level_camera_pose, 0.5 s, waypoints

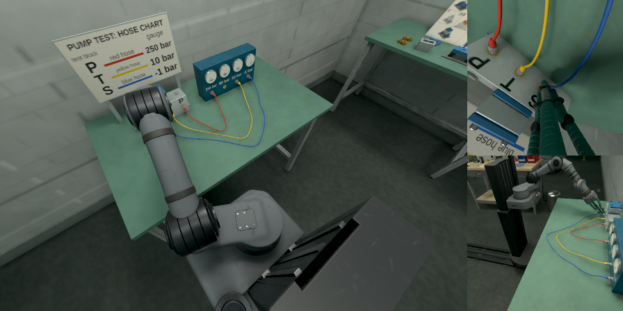R -372 662 668, -34 73 59, 37 69 -63, 19. Base. Camera 1518, 0 83 56, 100 0 0
R407665417466573559537569437019 B500500500

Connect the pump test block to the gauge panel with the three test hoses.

R408664415466573559537569437027
